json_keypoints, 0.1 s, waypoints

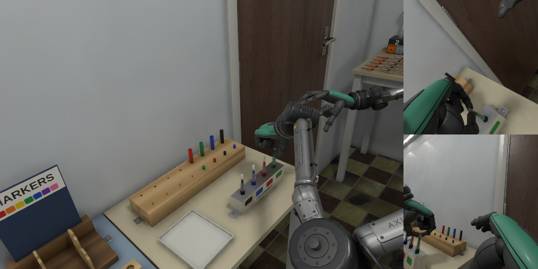R 488 -127 141, 31 79 -53, 69 19 70, 96, tips 15 -12 123, 21 106 124, 4 106 125, -13 107 122, -28 104 102. L 506 86 100, 9 -3 -100, -92 38 -9, 0, tips 17 -35 106, 19 -54 108, 7 -44 71, -10 -40 64, -21 -39 58. Base. Camera 114 709 610, 64 -57 -51, -70 -70 -10
{"right": {"points": [451.2, -222.2, 204.0, 448.3, -138.4, 100.5, 528.6, -116.2, 181.2], "thumb": [15.0, -12.1, 123.1], "index": [21.1, 105.7, 124.2], "middle": [4.0, 106.4, 125.3], "ring": [-12.5, 106.7, 121.6], "little": [-28.1, 104.4, 102.2]}, "left": {"points": [495.0, 89.7, 219.9, 496.3, 89.7, 99.5, 514.7, 82.1, 101.3], "thumb": [17.1, -35.3, 106.4], "index": [18.9, -53.7, 107.9], "middle": [6.6, -43.9, 71.4], "ring": [-9.8, -40.2, 63.7], "little": [-21.5, -39.5, 57.5]}, "base": [0.0, 0.0, 0.000]}

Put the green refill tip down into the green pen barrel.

{"right": {"points": [451.3, -221.5, 205.0, 448.0, -138.2, 101.0, 528.8, -115.7, 181.2], "thumb": [14.9, -12.0, 123.1], "index": [21.1, 105.6, 124.3], "ring": [-12.6, 106.7, 121.6]}, "left": {"points": [494.8, 91.0, 232.2, 495.4, 90.2, 111.6, 516.5, 81.5, 113.9], "thumb": [17.1, -31.8, 106.4], "index": [18.4, -56.8, 107.9], "middle": [6.5, -43.7, 72.2], "ring": [-9.8, -40.3, 64.1], "little": [-20.7, -39.6, 58.4]}, "base": [-0.1, 0.0, 0.000]}
